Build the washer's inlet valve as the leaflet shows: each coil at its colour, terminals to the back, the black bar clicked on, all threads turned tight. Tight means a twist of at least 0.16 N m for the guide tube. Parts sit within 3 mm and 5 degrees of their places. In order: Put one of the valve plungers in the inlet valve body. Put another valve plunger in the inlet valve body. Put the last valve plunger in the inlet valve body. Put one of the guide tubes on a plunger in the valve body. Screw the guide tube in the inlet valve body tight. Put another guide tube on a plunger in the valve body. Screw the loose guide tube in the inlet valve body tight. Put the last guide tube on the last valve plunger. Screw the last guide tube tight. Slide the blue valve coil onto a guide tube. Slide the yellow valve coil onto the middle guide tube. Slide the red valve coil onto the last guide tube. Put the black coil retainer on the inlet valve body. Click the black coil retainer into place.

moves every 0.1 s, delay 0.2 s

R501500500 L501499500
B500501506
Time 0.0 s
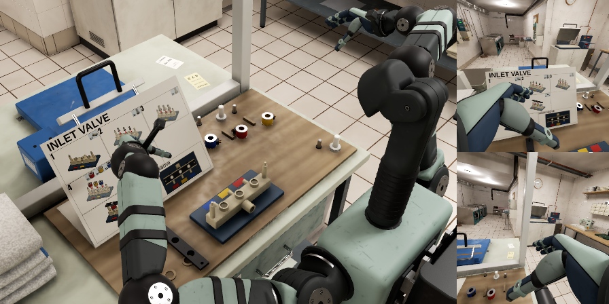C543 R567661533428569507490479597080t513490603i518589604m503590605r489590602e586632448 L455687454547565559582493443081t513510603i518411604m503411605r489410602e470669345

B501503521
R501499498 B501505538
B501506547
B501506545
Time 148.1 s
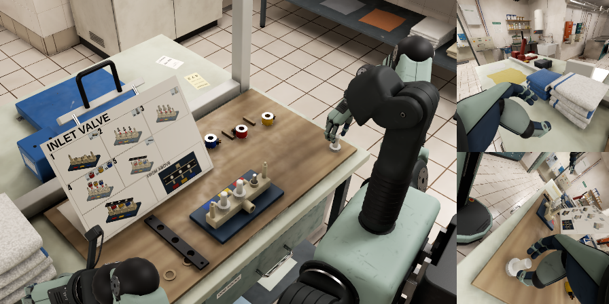C543 R584749534500600500418500443034t513516604i520563605m505563606r492534556e609657501 L418697372467571563589500546044t513489604i519433605m505432605r492467556e486687304

Rt500505500i500496500m500494500
hold
Rt500504500i500496500m500494499
Rt500503500i500496500m500494499
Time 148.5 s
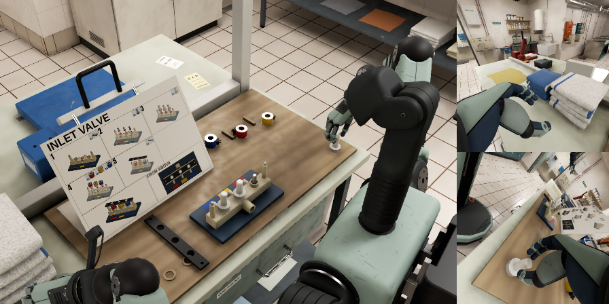C543 R584750534500600500418500443028t513519604i520560605m505559606r492534556e609657501 L418697372467571563589500546044t513489604i519433605m505432605r492467556e486687304

Rt500503500i500496500m500495500
Rt500503500i500496500m500496500
Rt500504500i500496500m500496500
Rt500504500i500496500m500495500
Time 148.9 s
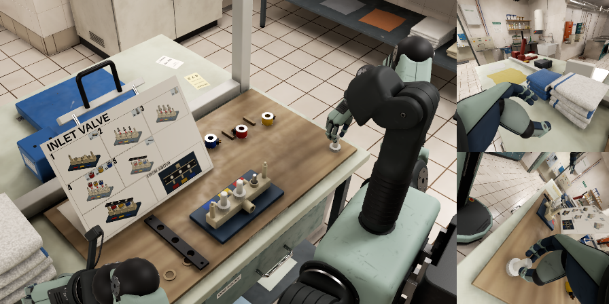C543 R584750534500600500418500443018t513523604i520555605m505552605r492534556e609657501 L418697372467571563589500546044t513489604i519433605m505432605r492467556e486687304

Rt500504500i500496500m500498500
Rt499499500i500495500m500501500
Ri500495500
Rt500502500i500498500m500499500
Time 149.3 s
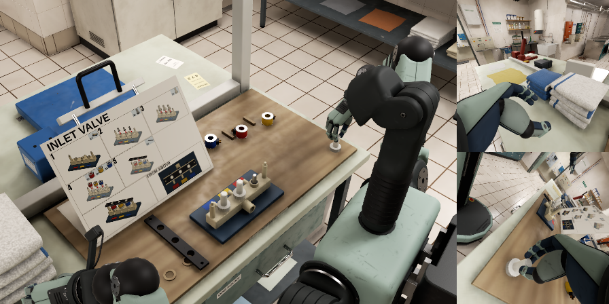C543 R584750534500600500418500443013t513525605i520551605m505551606r492534556e609657501 L418697372467571563589500546044t513489604i519433605m505432605r492467556e486687304

Rt501508498m500496499r500500499
Rt501509498r500500497
Rt501507498i499499499
Ri499498498m500496498
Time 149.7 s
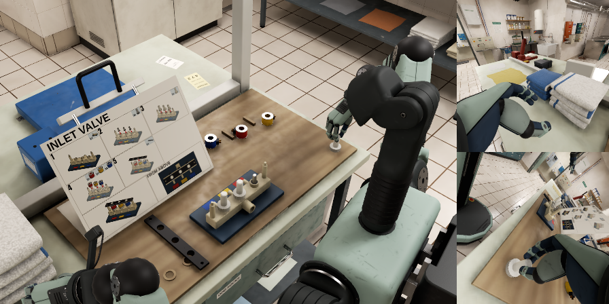C543 R584750534500600500418500443012t513525605i520549606m505551606r492534555e609657501 L418697372467571563589500546044t513489604i519433605m505432605r492467556e486687304

Rt500507498i499497498r500500498
Rr500500498
R501498499r500500498
R500488499i500497500r500500498
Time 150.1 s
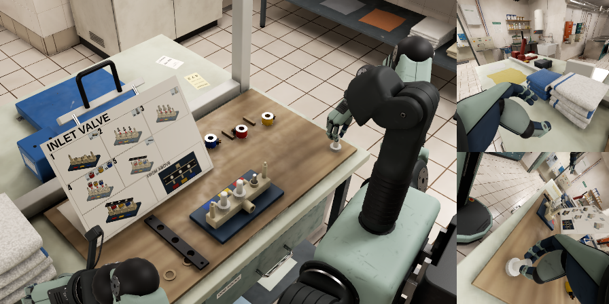C543 R584750534500600500418500443011t513526604i520549605m505550605r492534552e609657501 L418697372467571563589500546044t513489604i519433605m505432605r492467556e486687304

R499476497500499500500
R493472489500494500500e490486489
R486473480500487500500i499497499r500501499
R476473470500479500500
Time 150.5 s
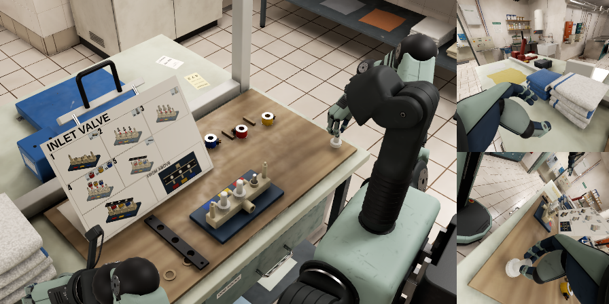C543 R582741532499600500420500440011t513526604i520549605m506551605r492534550e608652497 L419697372467571563589500546044t513489604i519433605m505432605r492467556e486687304

R467472461500473500500t500508498r500501499
R464473457500470500500m500495498r500501499
R463474457500470500500t500509498r500501498
R461478459499470500500t501510498i499496499
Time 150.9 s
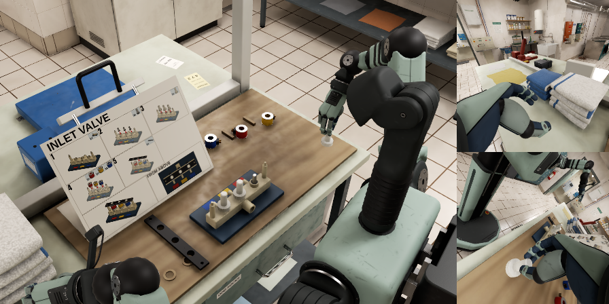C543 R569730517499600501448500415011t513526604i520549605m506551605r492535549e595643488 L418697372467571563589500546044t513489604i519433605m505432605r492467556e486687304

R460482462499469500500t501510497i499496498
R457487467500470500500m499494498
R454490470500470500500
R452495473499470500500
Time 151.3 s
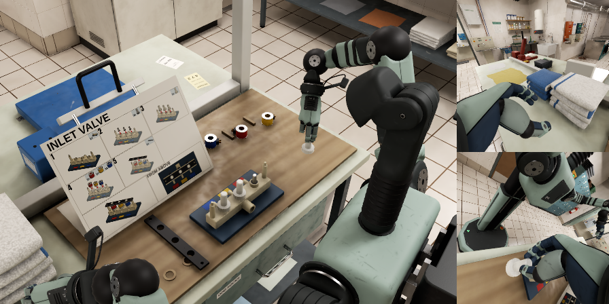C543 R551722501500600501492501400011t513526604i519549605m506551605r492536547e583640481 L418697372467571563589500546044t513489604i519433605m505432605r492467556e486687304

R451499476499470501500
R453500478499472501500
R458501480500475501500
R468503485500480501500
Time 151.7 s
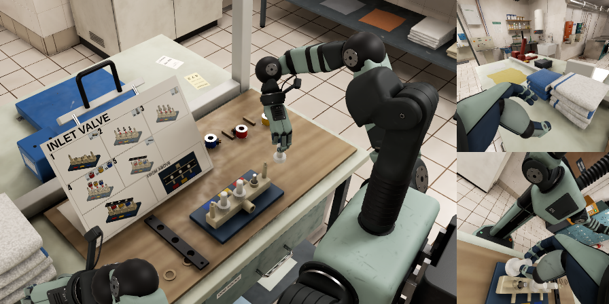C543 R532720491500600500531500405011t514526604i519549605m505550606r492536547e574644483 L418698372467571563589500546044t513489604i519433605m505432605r492467556e486687304

R478505489500485501500
R488509494499491501500
R495514497
R499513499t499509498
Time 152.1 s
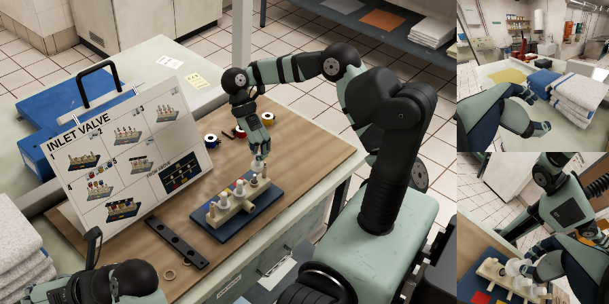C543 R519722485500600500556500417011t514526604i519549605m505550606r492536547e563653487 L418698372467571563589500546044t513489604i519433605m505432605r492467556e486687304

R501510500
R502506500
hold
R502501500
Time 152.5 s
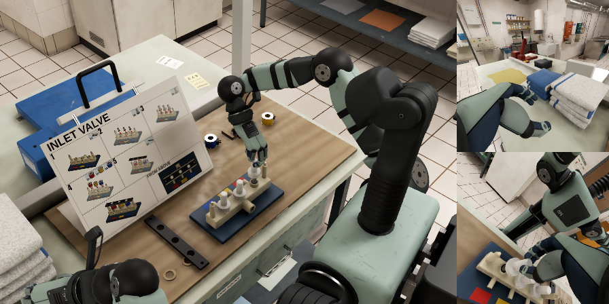C543 R517727484499600499557500418011t513526605i519549605m505550606r492536547e559655485 L418697372467571563589500546044t513489604i519433605m505432605r492467556e486687304

hold
R502500500
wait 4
R503500501
hold
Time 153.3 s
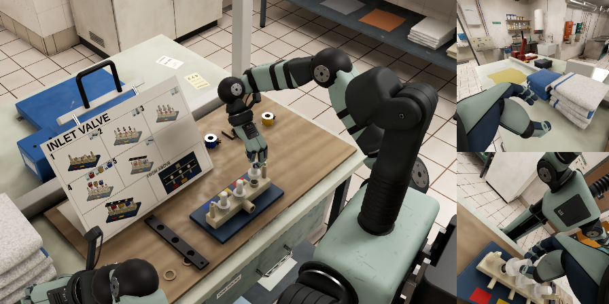C543 R518728484499600499557500418011t513526605i519549605m505550606r492536547e558655485 L418698372467571563589500546044t513489604i519433605m505432605r492467556e486687304

hold
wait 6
R503501501499500502500
R504503502499500504500
R504507502499500503500i500497499m500494497
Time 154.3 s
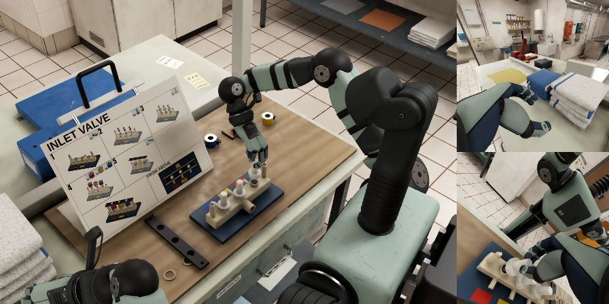C543 R518728485499600499557500418011t513526605i519549605m505550606r492536547e558655484 L418698372467571563589500546044t513489604i519433605m505432605r492467556e486687304

R503511501
R502513500
R502512500t499508498i500498500m500495498
R502510500t499507498m500496498
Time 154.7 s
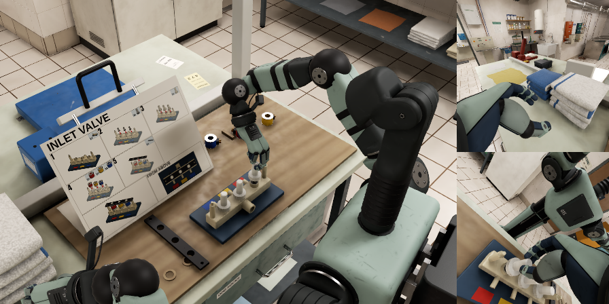C543 R519731485496600498557500418011t513526605i520549605m505550605r492536547e556655483 L418697372467571563589500546044t513489604i519433605m505432605r492467556e486687304

R502506500
R502503500r500500501
R502502500500504500500
R502501500500523500500e513492504
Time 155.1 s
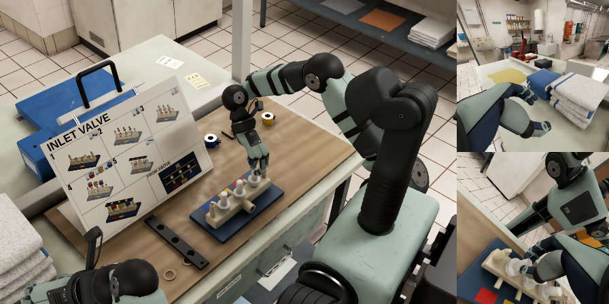C543 R518735485496600498557500418011t513526605i520549605m505551605r492536547e553656481 L418698372467571563589500546044t513489604i519433605m505432605r492467556e486687304

R502499500500543501500
R502499499500553501500
R502499499500555500500t503507498m499494497
R501499500500554500500t504508498m499493497
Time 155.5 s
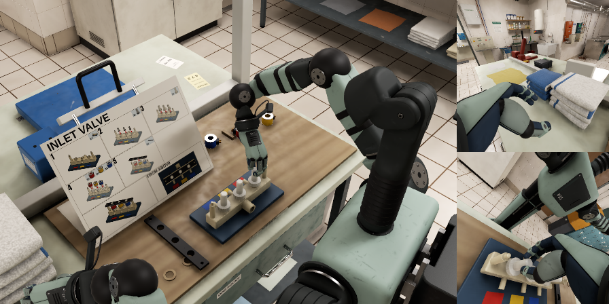C543 R519736485495600500517501401011t511526604i520549605m506552605r491536548e561650481 L418698372467571563589500546044t513489604i519433605m505432605r492467556e486687304

R500499500500554501500t504510497i499498499m499492497r500500499
R501499500500555501500i499497499
R501499501500554501500
R501499501500554500500
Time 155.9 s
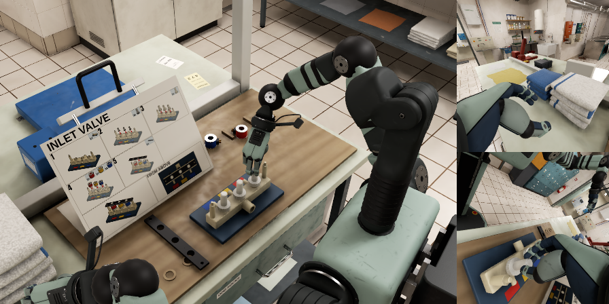C543 R518736485497600504439501421011t512527604i520549605m505551605r491536548e571640474 L418698372468571563589500546044t513489604i519433605m505432605r492467556e486687304

R501499501500553500500
R501499501500543501500
R501499501501531501500
R501499501500517500500
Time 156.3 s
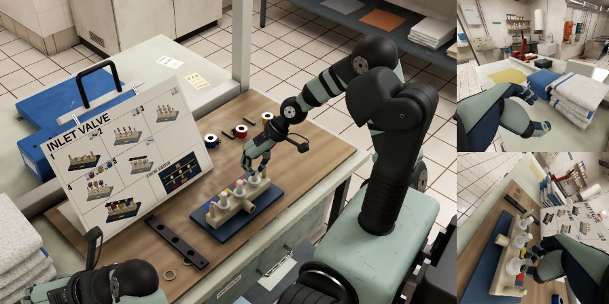C543 R518736484500600505401501488011t513527604i520550605m505551606r492536547e573634458 L418698372467571563589500546044t513489604i519433605m505432605r492467556e486687304

R502499501500505500500
hold
hold
R502500501498500500500t500506499m500494498
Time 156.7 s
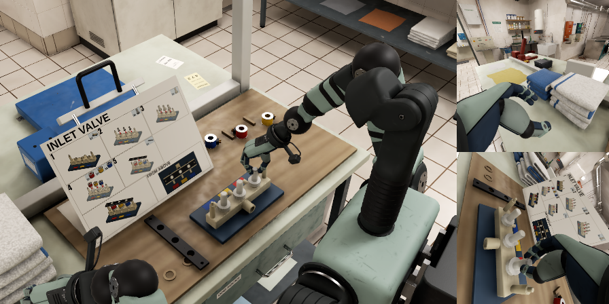C543 R518736485501600505400500510011t513527604i520550605m505551606r492536547e572633453 L418698372467571563589500546044t513489604i519433605m505432605r492467556e486686304

R502501501495501501500t500502499i500498499m500498499
R502501501496499500500t500499500i500501500m500501500
R502501501499493500500
R501501500500476500500t500499500i500501500
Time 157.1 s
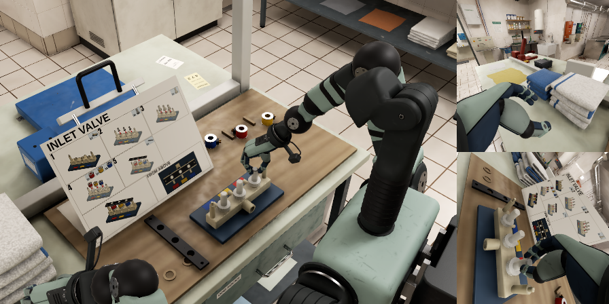C543 R518736485500600501401500511012t513527604i521551605m505552606r492536547e573633456 L418698372467571563589500546044t513489604i519433605m505432605r492467556e486687304

R501501501500459499500t500498500m500501500
R501501502500451499500t500497500i500503500m500503500
R501500501500450500500t500495500i500506499m500506499r500499502e490517533
R501499500500450500500i499506499m500504499r500499504
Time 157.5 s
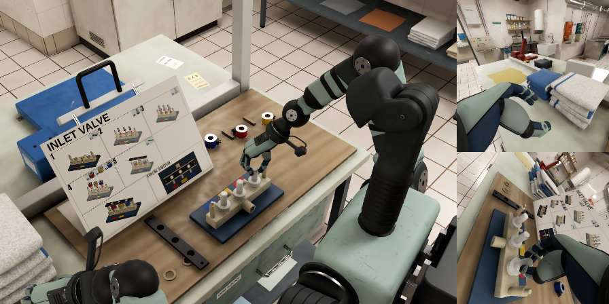C543 R518736485500600500402500478014t513526604i521552606m505553606r492536547e575635466 L418697372467571563589500546044t513489604i519433605m505432605r492467556e486687304

R501499499500450500500i499503500r500499504
R501500499500451500500t499499500m501500500r500499505
R502500500500451500500r500499504
R502500501500451500500i500499500
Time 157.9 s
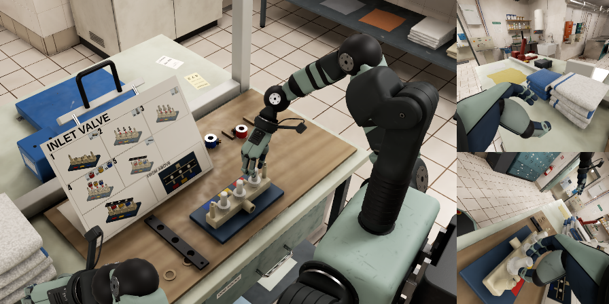C543 R518736485500600500444500417024t513521604i520558605m505558605r492535551e569643478 L418698372467571563589500546044t513489604i519433605m505432605r492467556e486687304

R501500500500451500500r500500502
R501500500500451499500
R502500500500452499500t500501500i500498500m500499500
R502500499500452500500t500504500i500495500m500495500
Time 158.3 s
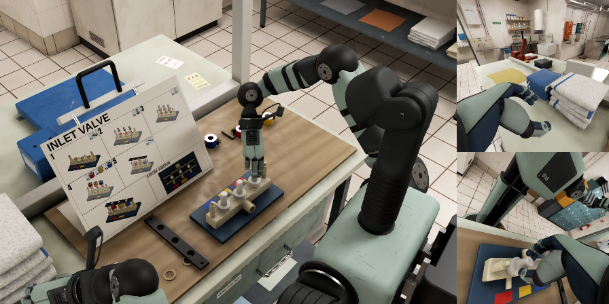C543 R518736485499600500515500401024t512521604i520558605m506558605r492534555e559652482 L418698372467571563589500546044t513489604i519433605m505432605r492467556e486687304

R502500499501454500500i500495500
R502500499501471500500t500504500i500495500m500495500
R502499499500489500500t500503500i500495500m500495500
R503500501500499500500t500503500i500495500m500495500
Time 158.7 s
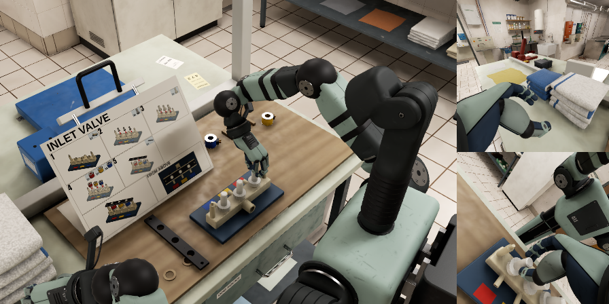C543 R518736485500600500580500440017t513524604i520553605m506554605r492534555e547659475 L418698372467571563589500546044t513489604i519433605m505432605r492467556e486687304

R502500501500506500500t500499500i500499500m500495500
R502500501500524500500t501503499i499497499m500499499
R502500501500543500500t501509498i499495498m499497498r500500498
R502500501499552500500t502514496i499493498m499494497
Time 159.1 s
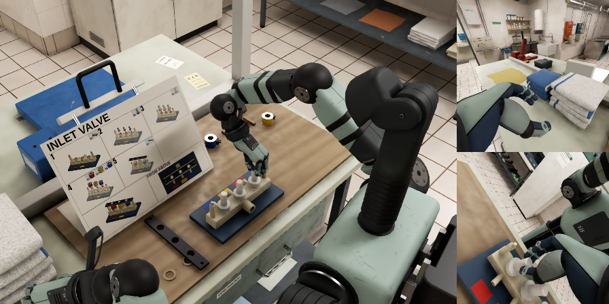C543 R518736485500600500578500438013t512524604i520551606m506550606r492534555e549658478 L418697372467571563589500546044t513489604i519433605m505432605r492467556e486687304

R502500501499554500500t502511497i499495498r500500497
R501500500500554500500t503508497e529479503
R501499500501554500500t503509497r500500498
R502499501500553501500t502508498r500500498
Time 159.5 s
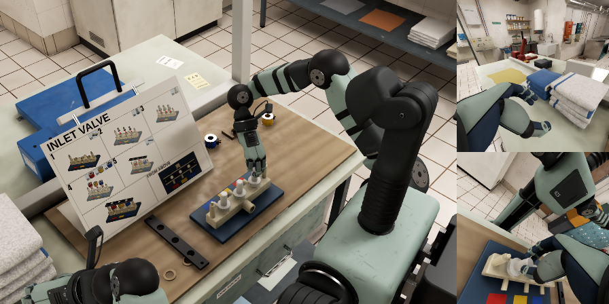C543 R518737485501600500513499401011t511527604i520549605m505551606r492534553e561651483 L418697372467571563589500546044t513489604i519433605m505432605r492467556e486687304

R502500501500553501500i499496499m500494497r500500498
R501500501500554500500t502509498r500500498
R502499501500553500500t502510497i499494498m500493497r500500498
R502499500500553501500t502512497m500492497r500501498
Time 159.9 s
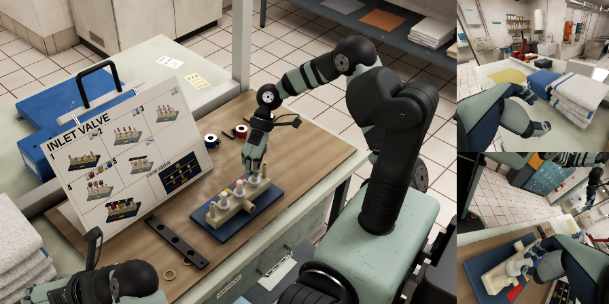C543 R518737485500600500437500422011t512527604i520550605m505551605r492534550e572641477 L418698372467571563589500546044t513489604i519433605m505432605r492467556e486687304

R502500500500551500500m499492496r500501498
R502500500500542500500
R502500500501530500500m499491496r500501499
R502500501501516500500
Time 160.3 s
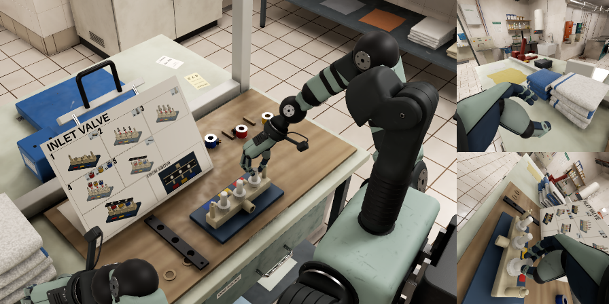C543 R518737485500600499401500488010t512528604i520550605m505552605r492535548e575634463 L418698372467571563589500546044t513489604i519433605m505432605r492467556e486687304

hold
hold
R502499500500501500500t502508497i499495498m500493497
Rt500503499i499498499m500498499
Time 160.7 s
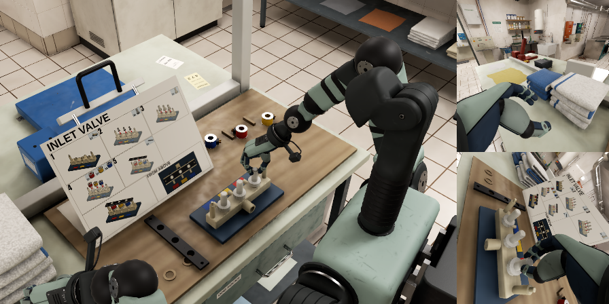C543 R518737485500600500400500509010t512528604i520550605m505551605r492536547e574633459 L418698372467571563589500546044t513489604i519433605m505432605r492467556e486686304

R502500500500498500500t500499500i499500500m500501500
R502499500500493500500i500501500
R501499501500476499500t500499500e502506521
R501500501500459499500t500499500m500500499
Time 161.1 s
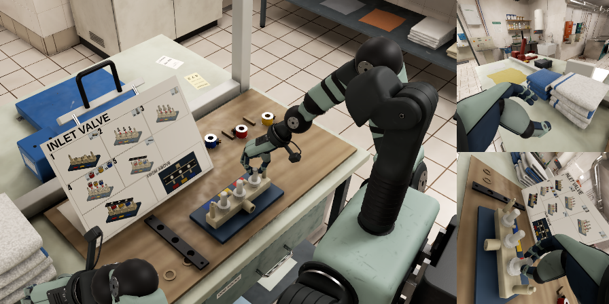C543 R518737485500600500400500509013t512527604i520551606m505553606r492536547e575633459 L418698372468571563589500546044t513489604i519433605m505432605r492467556e486686304

R501500502500452500500t500497500i500502500m500503500
R501500501500451501500t500495500i500506500m500505500r500499502
R502500500500451500500i499507499r500499504
R501499499500451500500i499504500m500502500r500498505
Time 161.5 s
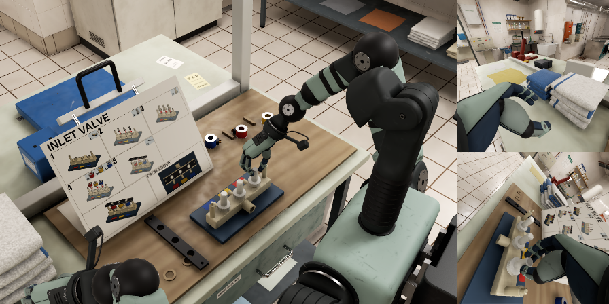C543 R518737485500600500413500451017t512525604i521554606m505555605r492536547e574639474 L418697372467571563589500546044t513489604i519433605m505432605r492467556e486687304

R501499500500451500500i500501500r500499505
R501500500500451500500i500499500r500500504
R502501500500451500500r500500503
R502500500500451499500
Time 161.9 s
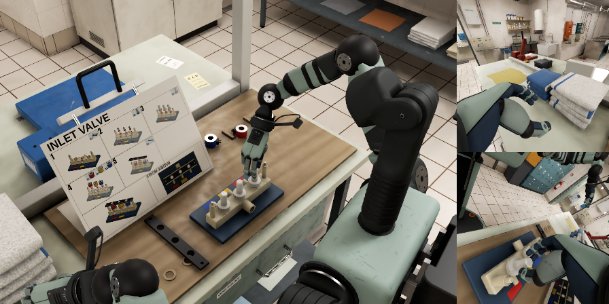C543 R518736485500600500460500408024t512521604i520559605m505558605r492534552e568645481 L418698372467571563589500546044t513489604i519433605m505432605r492467556e486687304

R502500500500451499500
R501500500500451500500t500501500i500499500m500498500
R501500499500452500500t500504500i500496500m500495500
R502500499501455500500i500496500m500495500
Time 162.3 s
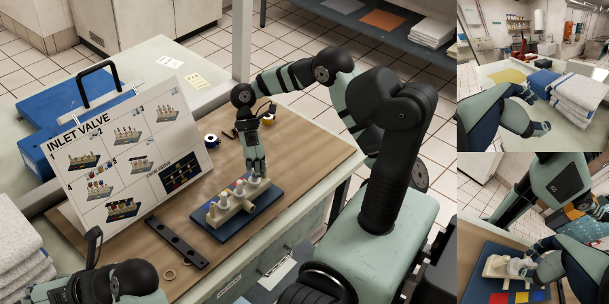C543 R518737485500600500542500409024t512521604i520558605m505558605r492534555e554656482 L418698372467571563589500546044t513489604i519433605m505432605r492467556e486687304

R502500499501471500500t500504500i500495500m500495500
R502500499500489500500t500503500i500495500m500495500e495500492
R503500501t500503500i500495500m500495500
R503500501500505500500t500498500i500501500m500494500
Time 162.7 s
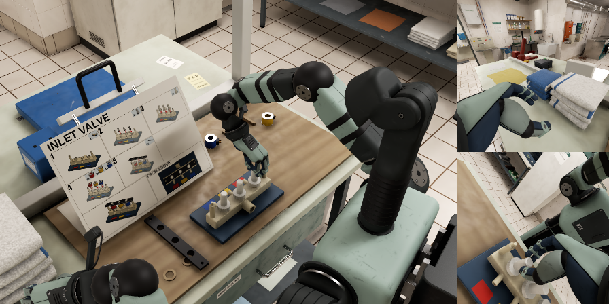C543 R518737485500600500582500443015t512525604i520553605m505552605r492534555e547658474 L418698372467571563589500546044t513489604i519433605m505432605r492467556e486687304

R502500501500524500500t501502500i500499500m500498499
R502500501500544500500t502509498i499496499m500497498r500500499
R502500502500553500500t502515496i499493498m500495496r500500497
R502499501500554500500m500492496
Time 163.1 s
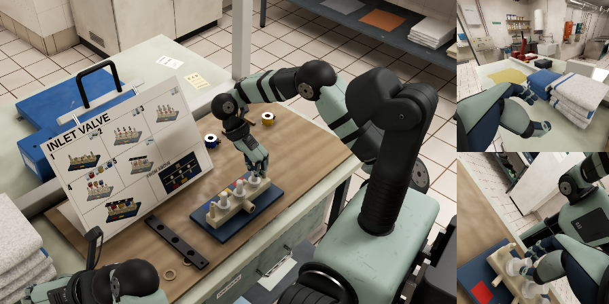C543 R518737485500600500567500426013t512525604i520551606m505550606r492534555e553656480 L418698372467571563589500546044t513489604i519433605m505432605r492467556e486687304

R502499500500554500500t504513496i499493498m500490496
R502499500500555501500r500500498
R502499501500555501500r500500498
R502499501499555500500r500500498
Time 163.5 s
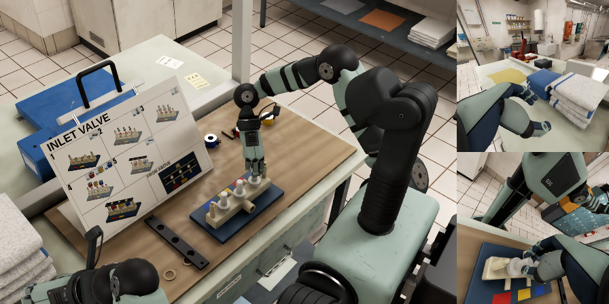C543 R518737485500600500494500400010t511527604i520550605m506551606r492534552e566648483 L418698372468571563589500546044t513489604i519433605m505432605r492467556e486687304

R502499501499554500500e521479482
R502499500500554500500t505513496r500500498
R502499500501554500500
R503499500500553501500
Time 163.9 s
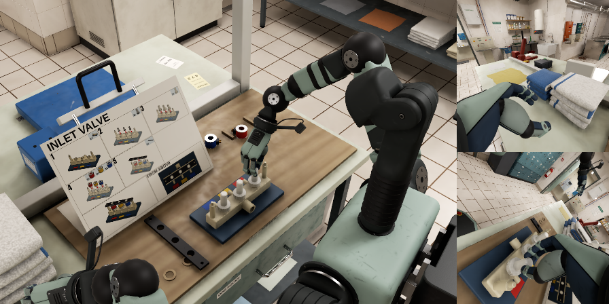C543 R518737485500600500430500428010t511527604i520550605m506551606r492534550e574641478 L418697372467571563589500546044t513489604i519433605m505432605r492467556e486687304

R503499500500544501500r500501498
R502499500500531501500
R502499500500517500500
hold
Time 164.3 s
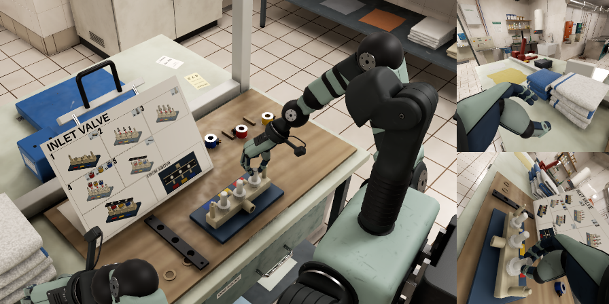C543 R518737485500600500400500494010t512527604i520550606m506551606r492534548e577634464 L418698372467571563589500546044t513489604i519433605m505432605r492467556e486687304

Rr500501500
hold
Rt504510497i499495498m499492497
R503499499500501500500t501503499i499498499m500497499
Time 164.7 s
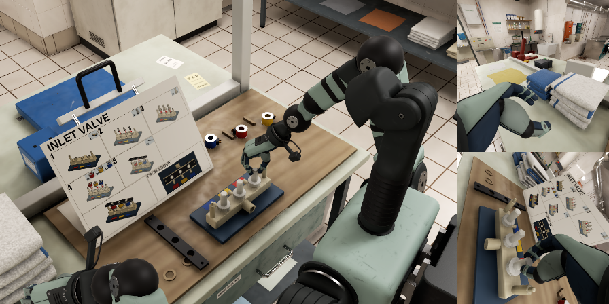C543 R518737485500600500400500509010t512527604i520550606m506550606r492535547e576633460 L418698372467571563589500546044t513489604i519433605m505432605r492467556e486687304

R503499499500502500500t500499500i500501500m500501500r500499500
R502500499500500500500
R502500500500494500500t500499500m500500499
R502500500500477500500t500499500i500501500m500500499
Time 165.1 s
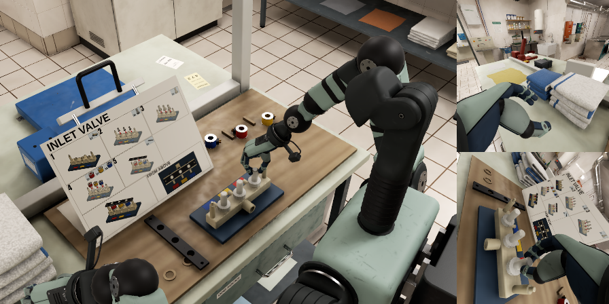C543 R518737485500600500401500510013t512526604i521552606m506552607r492535547e576633459 L418698372468571563589500546044t513489604i519433605m505432605r492467556e486687304

R502500501500460500500t500497500i500503500m500502500
R502500502500452500500t500494500i500507500m500507499r500500502
R502499502500451500500t501496500i499505500r500499505
R501499500500451500500t501498500m499503499r500500506
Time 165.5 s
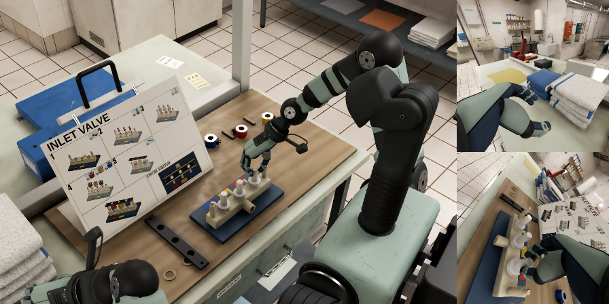C543 R518737485500600500405500468017t512524604i521554606m506554606r492535547e577635469 L418697372467571563589500546044t513489604i519433605m505432605r492467556e486687304

R501499499500451500500r500499505
R501500500500451500500m500499500r500500503
R501500500500451500500m500499500r500500502
R501500500500451500500
